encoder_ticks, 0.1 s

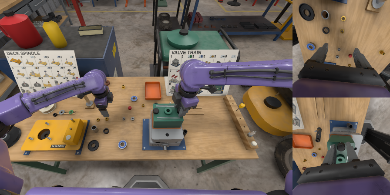R joints 130 40 52 121 -44 -81 -17, 414 -140 239, 0 0 -100, -96 -28 0, 34. L joints 79 53 90 105 -68 -100 -5, 487 212 131, 0 0 -100, 100 2 0, 80. Torso joints 807. Base. Camera 124 1 715, 60 1 -80, 1 -100 0
3529,2509,2642,3423,1542,1126,1853,34,2943,2650,3073,3247,1276,907,1992,80,807,0,0,2048

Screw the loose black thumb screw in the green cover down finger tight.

3454,2547,2721,3423,1517,1054,1464,34,2943,2650,3073,3247,1276,907,1992,80,808,0,0,2048
